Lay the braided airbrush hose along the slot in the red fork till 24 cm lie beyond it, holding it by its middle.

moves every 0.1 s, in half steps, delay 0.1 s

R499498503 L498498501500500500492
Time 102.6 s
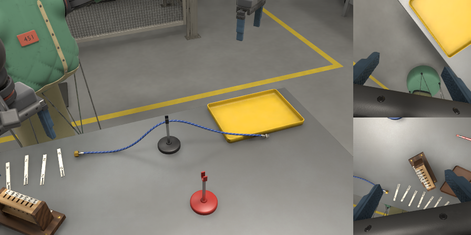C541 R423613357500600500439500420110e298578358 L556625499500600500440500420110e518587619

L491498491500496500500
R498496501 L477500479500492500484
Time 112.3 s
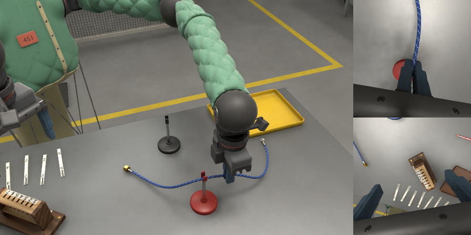C541 R423613357500600500440500420110e298578358 L526663378500600500529500404005e496600503

hold
hold
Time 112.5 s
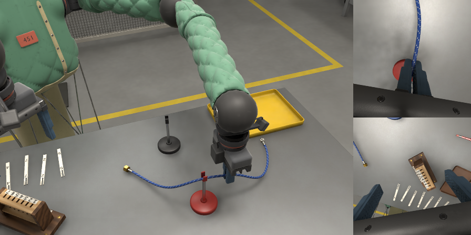C541 R423613357500600500440500420110e298578358 L526663378500600500529500404005e496600503

hold
L499496503500500500529
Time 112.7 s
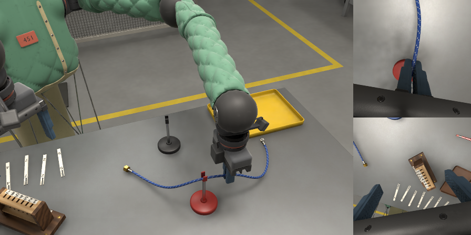C541 R423613357500600500440500420110e298578358 L526663378500600500529500404005e496600503

L499492503
L497478504
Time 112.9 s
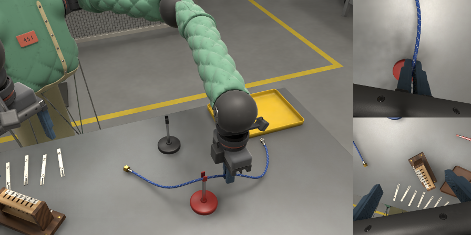C541 R423613357500600500440500420110e298578358 L526663378500600500529500404017e496600502

L498458505
L501434511
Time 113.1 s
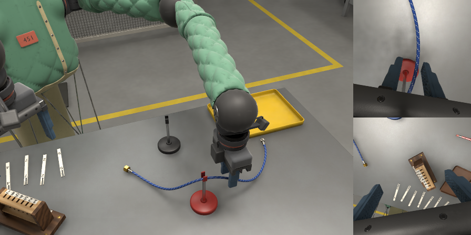C541 R423613357500600500440500420110e298578358 L526662378500600500529500404034e496600502

L506418519e486470487
L517416539e500464509
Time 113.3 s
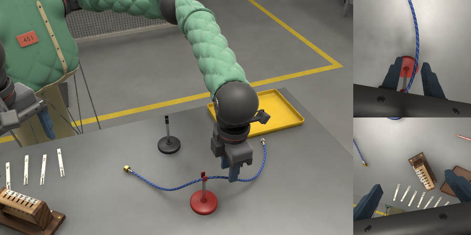C541 R423613357500600500440500420110e298578358 L526654379500600500529500404034e497594504

L524432560
L535452579
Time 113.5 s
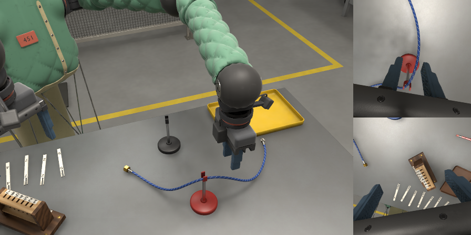C541 R423613357500600500440500420110e298578358 L528647381500600500529500404034e498591507

L538464584
L539470586e531492556
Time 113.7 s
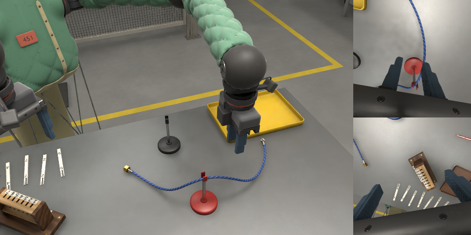C541 R423613357500600500439500420110e298578358 L532641392500600500529500404034e505587519

L533474580e525494550
L525478566e519498538
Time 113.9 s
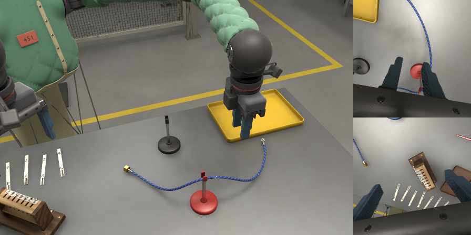C541 R423613357500600500439500420110e298578358 L536638400500600500529500404034e509585527

L517482548
L508490527
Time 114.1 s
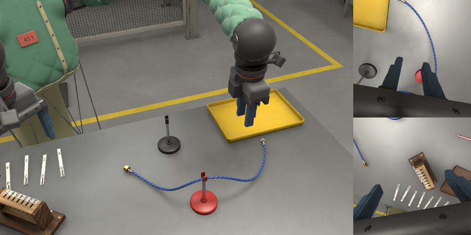C541 R423613357500600500439500420110e298578358 L539636406500600500529500404034e511584532

R499498503
L499498503
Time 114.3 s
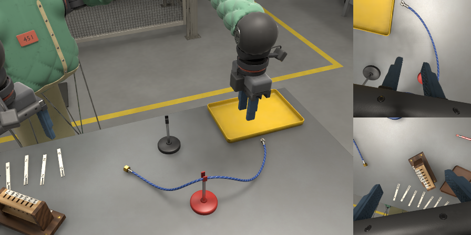C541 R423613357500600500439500420110e298578358 L540636408500600500529500404034e511584533

hold
hold
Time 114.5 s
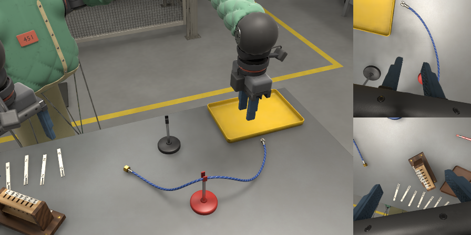C541 R423613357500600500440500420110e298578358 L540636408500600500529500404034e511584533

hold
L497496504
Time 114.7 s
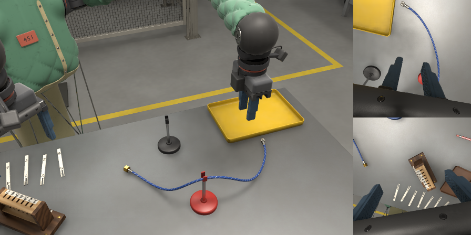C541 R423613357500600500440500420110e298578358 L540636408500600500529500404034e511584533

R499496503 L497496502
hold
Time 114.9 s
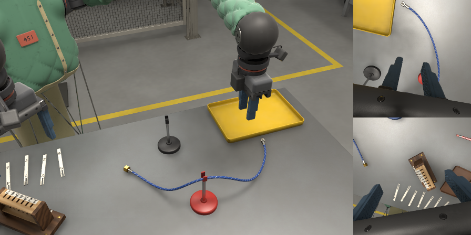C541 R423613357500600500440500420110e298578358 L540636408500600500529500404034e511584533

hold
hold
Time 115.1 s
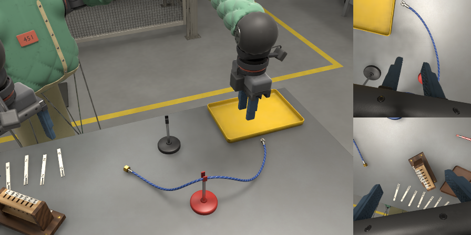C541 R423613357500600500440500420110e298578358 L539636408500600500529500404034e511584533

hold
hold
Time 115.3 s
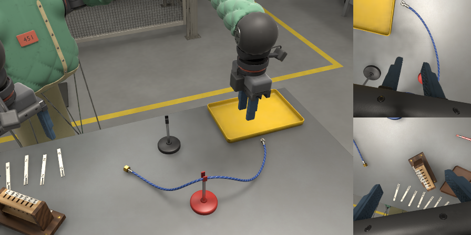C541 R423613357500600500439500420110e298578358 L539636408500600500529500404034e511584533

hold
hold
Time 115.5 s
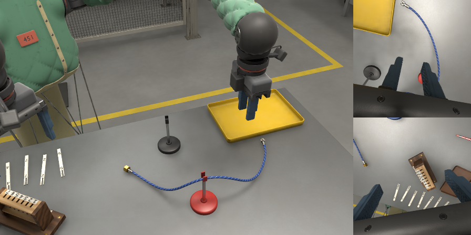C541 R423613357500600500439500420110e298578358 L539636408500600500529500404034e511584533

hold
hold
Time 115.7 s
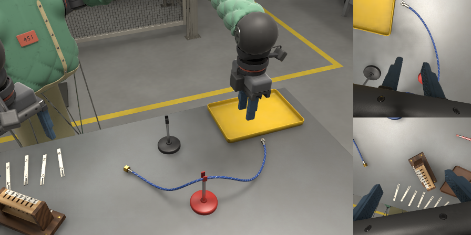C541 R423613357500600500439500420110e298578358 L539636408500600500529500404034e511584533

done
